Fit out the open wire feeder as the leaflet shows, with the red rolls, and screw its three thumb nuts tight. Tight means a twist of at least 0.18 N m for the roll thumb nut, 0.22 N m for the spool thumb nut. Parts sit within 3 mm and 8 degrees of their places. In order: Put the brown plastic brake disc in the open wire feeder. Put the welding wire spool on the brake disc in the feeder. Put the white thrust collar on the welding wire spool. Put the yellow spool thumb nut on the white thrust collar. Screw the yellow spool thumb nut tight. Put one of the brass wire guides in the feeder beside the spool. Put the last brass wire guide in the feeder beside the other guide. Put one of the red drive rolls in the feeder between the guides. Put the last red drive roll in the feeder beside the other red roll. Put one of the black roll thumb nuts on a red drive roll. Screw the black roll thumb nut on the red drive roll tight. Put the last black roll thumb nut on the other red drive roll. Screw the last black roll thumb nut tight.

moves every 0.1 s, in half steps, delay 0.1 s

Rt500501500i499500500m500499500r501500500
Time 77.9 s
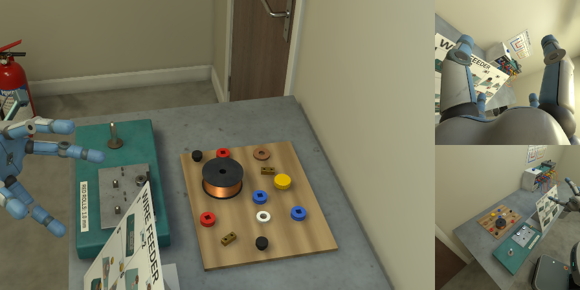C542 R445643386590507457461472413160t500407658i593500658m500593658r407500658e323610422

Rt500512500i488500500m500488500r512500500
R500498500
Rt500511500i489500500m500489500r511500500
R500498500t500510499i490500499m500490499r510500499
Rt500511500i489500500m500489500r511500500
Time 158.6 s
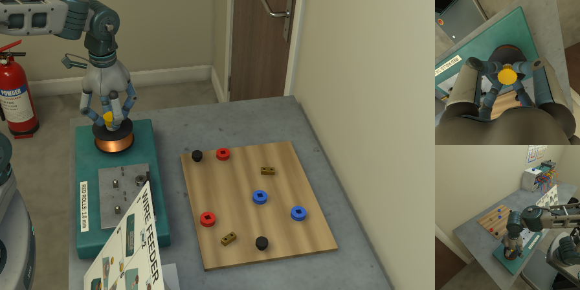C542 R442702496500600500596500527034t500473657i527500657m500526657r474500657e393611450

R500498500500610500500
R500500500500612500500
R500500500500612500500
R500498500500610500500
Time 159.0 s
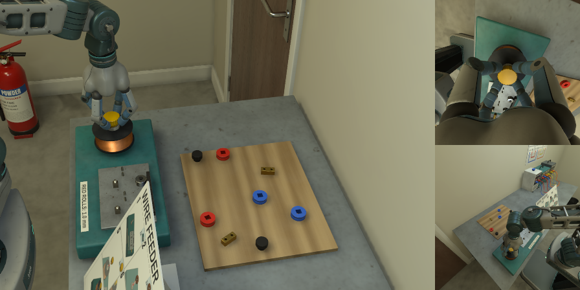C542 R442702496499600500586500449034t500473657i527500657m500526657r474500657e392611451

R500498500500610500500
R500500500501612498500e487504509
R500500500501612498500
R500498500500612500500
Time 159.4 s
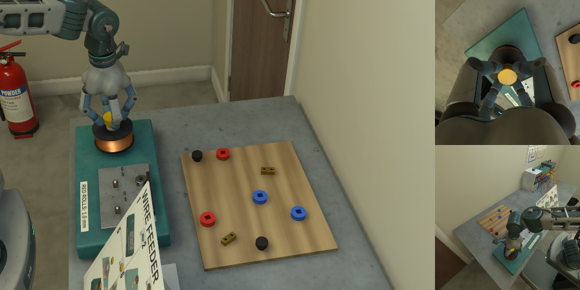C542 R442702496500600500522500403034t500473657i527500657m500526657r474500657e390612452

R500500500500610500500
R500500500500610500500
R500498500500604500500
R500498500500566500500
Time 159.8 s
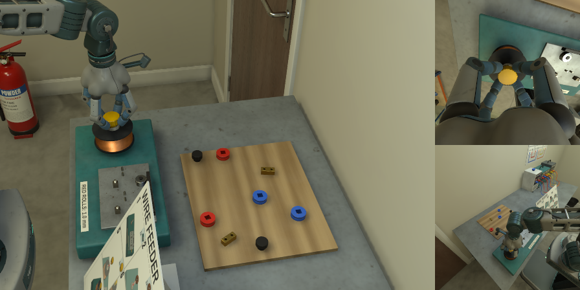C542 R442702496500600500447500415034t500473657i527500657m500526657r474500657e390612453

R500500500500526500500
hold
hold
R500498500500502500500t500506498i490500496m500489496r510500496
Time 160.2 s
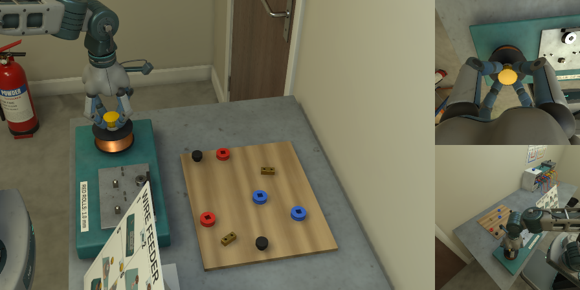C542 R442702496500600500438500422034t500473657i527500657m500526657r474500657e390612453

Rt500502500i496500499m500496499r504500499
R500500500500498500500t500499500i501500500m500501500r499500500
R500500500500486500500t500497500i503500500m500503500r497500500
R500500500500450500500t500495500i505500500m500505500r495500500
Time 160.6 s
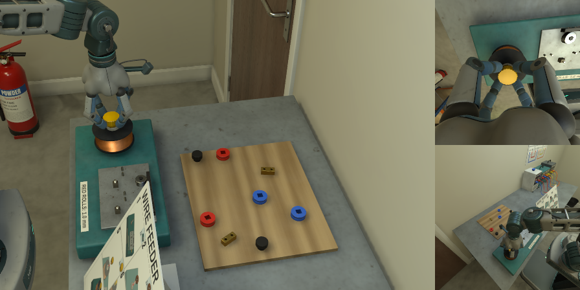C542 R442702496500600500440500420038t500472657i529500658m500528658r472500658e390612453

R500500500500412500500t500496500
R501500498500394500500t500498500
R501500498500390500500r498500500
R500500500500390500500t500499500e500500500
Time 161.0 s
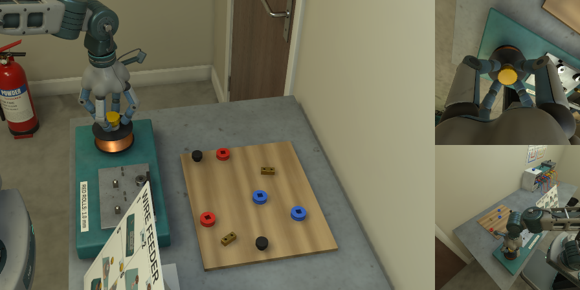C542 R442702496500600500506500400045t500468657i532500658m500532658r468500658e391612452

R500500500500390500500
R500500500500390500500
R502500499500390500500
R500500500500390500500
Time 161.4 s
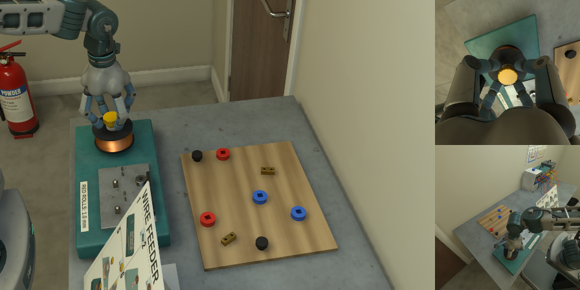C542 R442702496500600500582500442046t500467657i533500658m500532658r467500658e391611451

R498500499500388500500
R500498500500390500500
R502500501499390502500
R500500500499390502500e506500500
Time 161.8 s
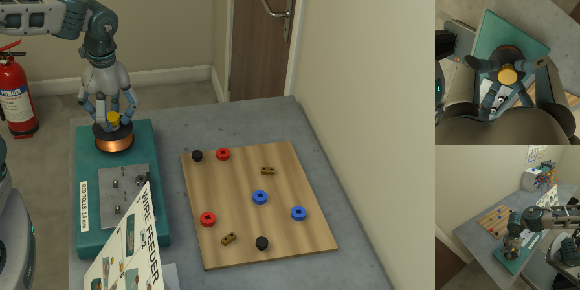C542 R442702496500600500600500509046t500467657i533500658m500532658r467500658e393611450

R500500500500390500500
R500498500500390500500
R502500501500390500500
R501500498500390500500
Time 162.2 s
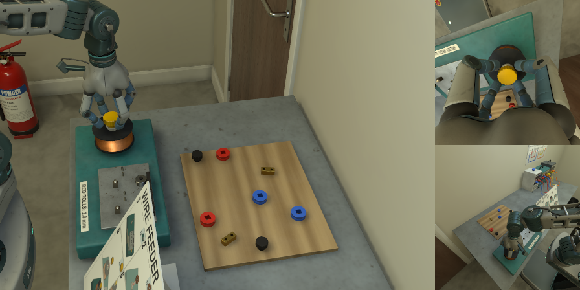C542 R442702496499600500563500578046t500467657i533500658m500532658r467500658e394611449

R498500499500388500500
R500500500500390500500
R502500501500390500500e507500496
R500500500500390500500
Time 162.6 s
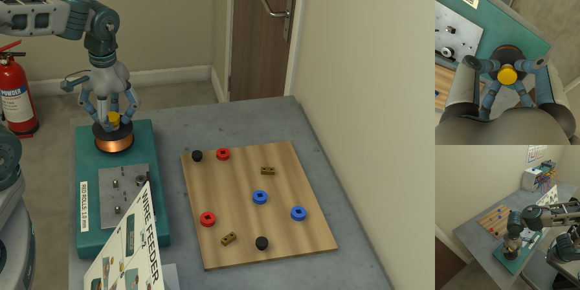C542 R442702496499600500477500597046t500467657i533500658m500532658r467500658e396610447

R498498499501390498500
R501500498501390498500
R501500498498390499500
R500500500498390499500
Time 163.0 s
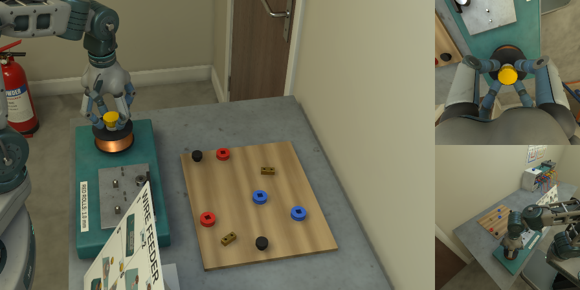C542 R442702496500600500420500560046t500467657i533500658m500532658r467500658e399610445

R500500500500390500500t500505500i494500500m500494500r506500500e513498491
R500500500500390500500
R498500499500396500500i494500500m500494500
R500500500500434500500t500505500i494500499m500494499r506500499
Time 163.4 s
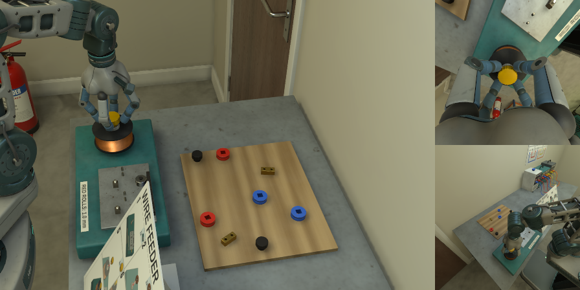C542 R442702496501600500402500479037t500471657i528500658m500528658r472500658e402610442

R502500499500482500500t500501500i498500499m500498499r501500499
R500500500500542500500t500503498i493500497m500492497r507500497
R500500500500586500500t500506497i488500495m500487495r512500495
R500500500500608500500t500509496i484500493m500484493r515500494e481502516
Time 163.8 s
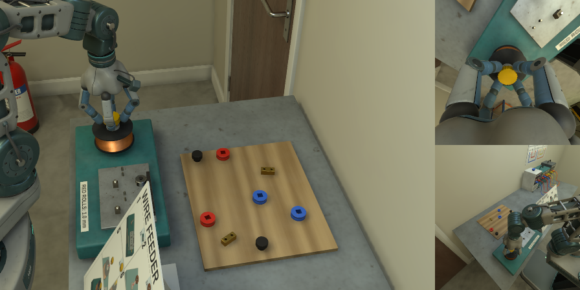C542 R442702496500600500401500515035t500473657i527500658m500526658r473500657e401610443

R500498500500612500500i485500494
R500498500500612500500
R500498500500610500500
R500498500500610500500
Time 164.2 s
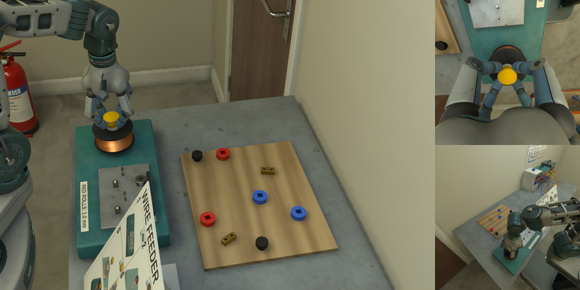C542 R442702496500600500435500576034t500473657i527500657m500526658r473500657e398610446

R500498500500612500500
R501498498500612500500e484502512
R501498498500610500500
R500498500500610500500
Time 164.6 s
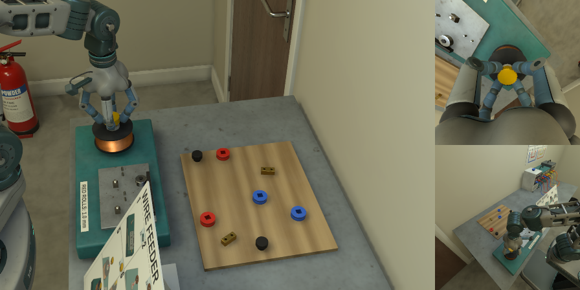C542 R442702496500600500509500600034t500473657i527500657m500526658r473500657e396610448

R500498500500612500500
R500498500500612500500
R500498500500610500500
R500498500500610500500
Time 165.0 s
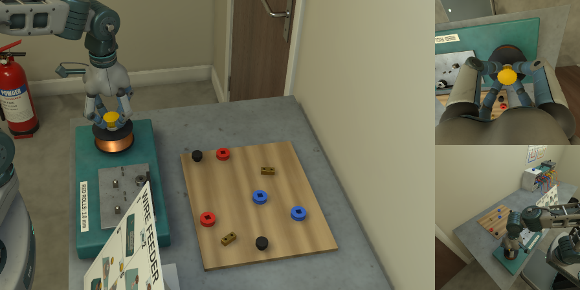C542 R442702496499600500584501554034t500473657i527500657m500526658r473500657e394611449

R500498500501612498500
R500498500501612498500
R500498500500610500500
R500498500500610500500
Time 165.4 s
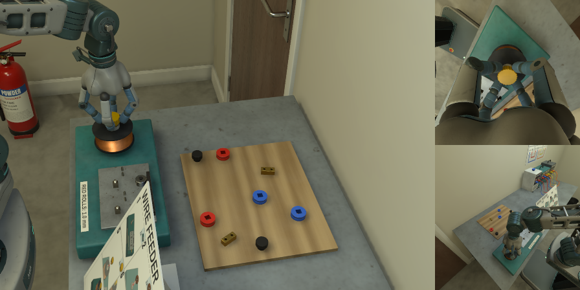C542 R442702496500600500599500486034t500473657i527500657m500526658r473500657e393611451

R500498500500610500500
R500498500501612498500
R500498500502612501500e488504507
R500498500502612501500
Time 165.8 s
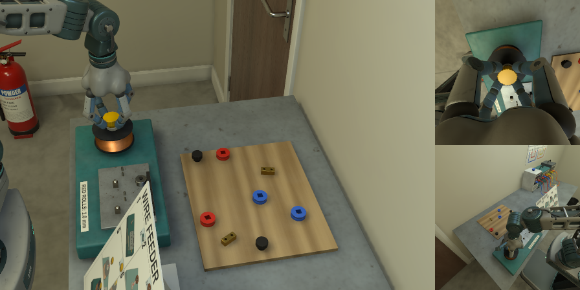C542 R442702496500600500558500419034t500473657i526500657m500526658r473500657e391612452

R500498500500610500500
R500500500498610499500
R500498500501612498500
R500498500501612498500
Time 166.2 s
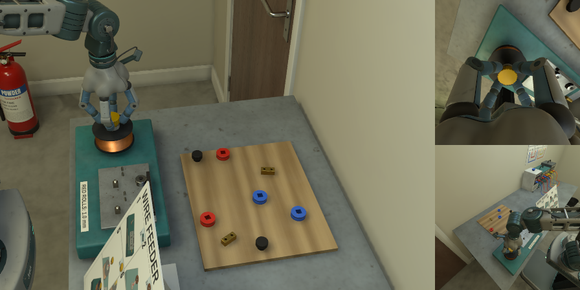C542 R442702496500600500482500402034t500473657i527500657m500526658r473500657e390612452

R500498500500604500500
R500498500500566500500
hold
R500498500500504500500
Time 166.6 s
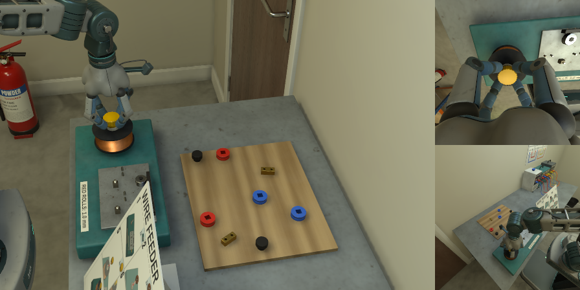C542 R442702496500600500437500422034t500473657i527500658m500526658r473500657e389612453

hold
hold
R500498500500502500500t500504499i493500497m500492497r507500497
Rt500499500i499500500m500499500r499500500
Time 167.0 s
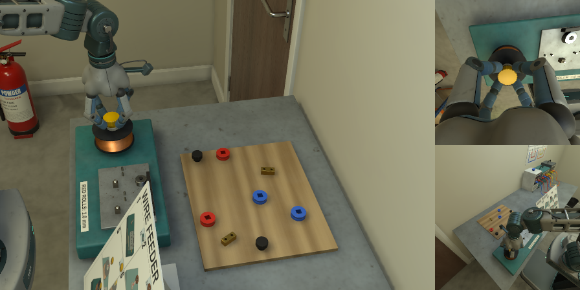C542 R442702496500600500436500423035t500473657i527500658m500527658r473500657e390612453

R502498501500498500500t500498500i502500500m500502500r498500500
R502498501500486500500t500496500i504500500m500504500r496500500
R500500500500450500500t500496500i504500500r496500500
R500500500500414500500t500498500r497500500
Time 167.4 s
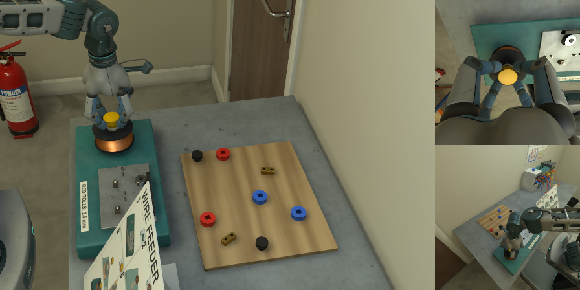C542 R442702496500600500449500414042t500469657i530500658m500530658r470500657e390612453

R501500498500394500500i503500500m500503500r498500500
R501500498500390500500t500499500
R500500500500390500500r499500500e500500500
R500500500500390500500
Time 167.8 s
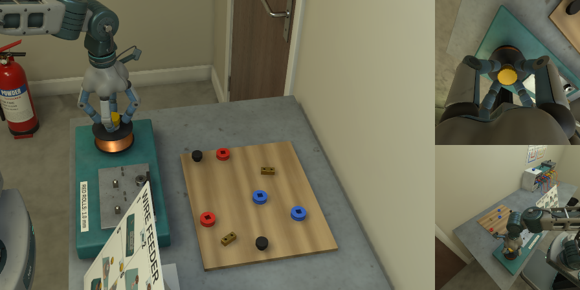C542 R442702496500600500524500403046t500468657i533500658m500533658r468500658e391612452

R498500499500388500500
R501500498500390500500
R500500500500390500500
R500500500500390500500
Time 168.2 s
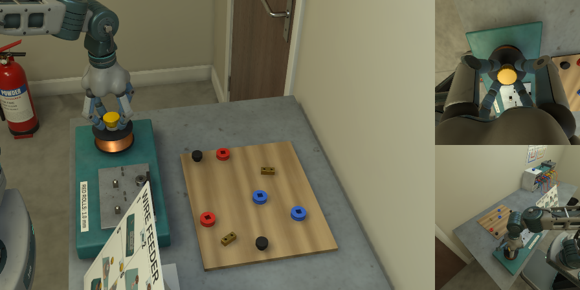C542 R442702496500600500587500450047t500467657i533500658m500533658r467500658e391611451

R502500501500390500500
R500500500500390500500
R500500500498390499500e504500499
R500498500498390499500
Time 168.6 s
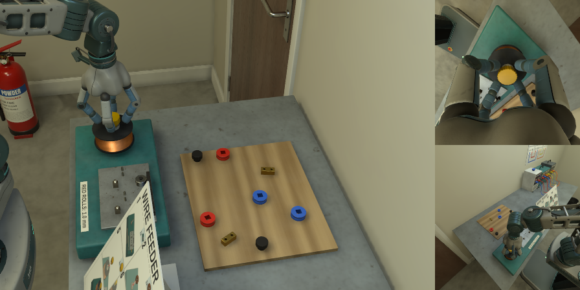C542 R442702496500600500596500528047t500467657i533500658m500533658r467500658e393611450

R500500500499390502500
R500500500499388502500
R501500498500388500500
R500500500500390500500e503498495
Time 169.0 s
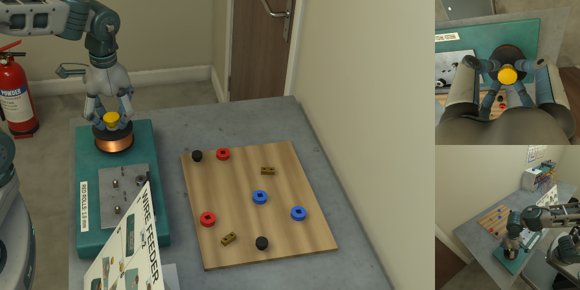C542 R442702496500600500546500589047t500467657i533500658m500533658r467500658e395610448

R500500500500390500500
R500500500500390500500
R500500500500390500500
R501500498500390500500
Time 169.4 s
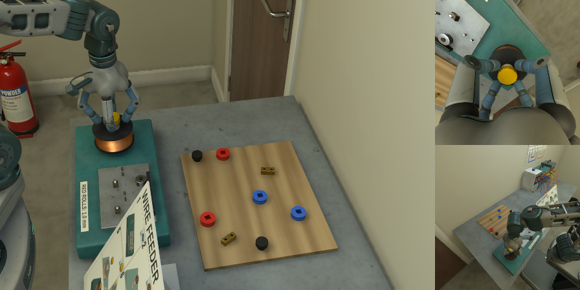C542 R442702496500600500468500595047t500467657i533500658m500533658r467500658e397610447

R500500500500390500500
R500498500500390500500
R500500500500390500500e508500492
R501500498500390500500t500504501i494500500m500493500r505500500
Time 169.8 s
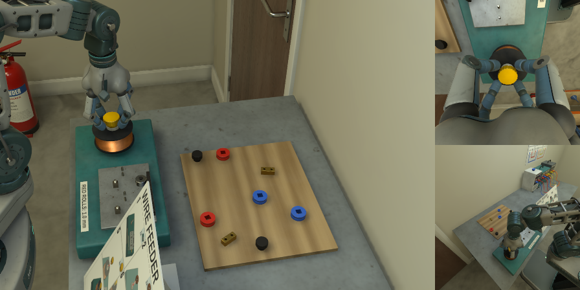C542 R442702496500600500410500543047t500467657i533500658m500533658r467500658e400610445

R498500499501390498500
R501500498501398498500t500504500i494500500m500493499r505500500
R500500500500434500500t500506500i494500500m500493500r505500500
R500500500500482500500t500506500i499500500m500498499r502500500
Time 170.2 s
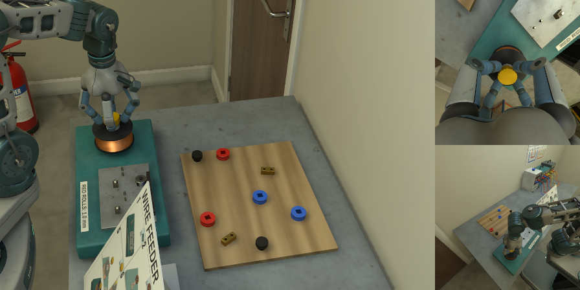C542 R442702496500600500403500477037t500472658i528500658m500528658r472500658e402610442

R500500500500540500500t500501499i497500498m500497498r502500499
R500500500500584500500t500505497i488500495m500488495r510500496
R500500500500606500500t500510494i480500491m500480491r518500492e481500516
R500500500500610500500t500514493i477500489m500476488r522500489
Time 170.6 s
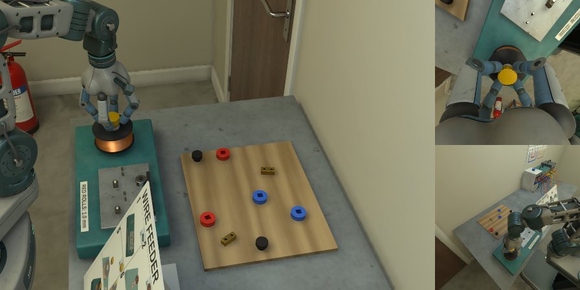C542 R442702496500600500403500525035t500473657i527500658m500527658r473500657e400610444

R500498500500608500500m500477489
R500498500500608500500r521500490
R500498500500608500500
R500498500500608500500
